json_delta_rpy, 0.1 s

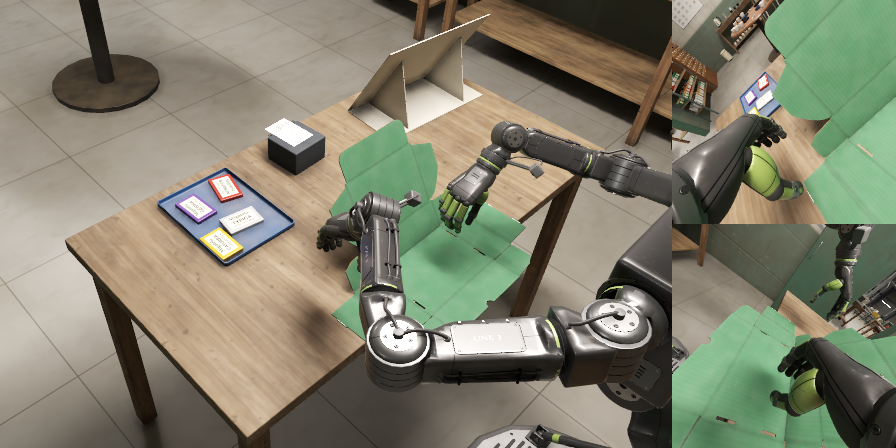R 479 -69 907, -1 12 -99, 8 99 12, 30, tips 15 24 125, 21 69 126, 4 70 126, -12 70 121, -28 72 109. L 559 232 950, -5 -1 -100, -99 16 5, 70, tips 15 -4 124, 21 -89 125, 4 -89 125, -12 -89 122, -28 -92 108. Base. Camera -57 936 1921, 50 -53 -69, -70 -71 5

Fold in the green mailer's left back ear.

{"right": {"position": {"x": 2.3, "y": 2.2, "z": -3.8}, "rotation": {"roll": -3.6, "pitch": 0.0, "yaw": -0.8}}, "left": {"position": {"x": 0.9, "y": 9.4, "z": -20.4}, "rotation": {"roll": -0.5, "pitch": -2.4, "yaw": -0.9}}}
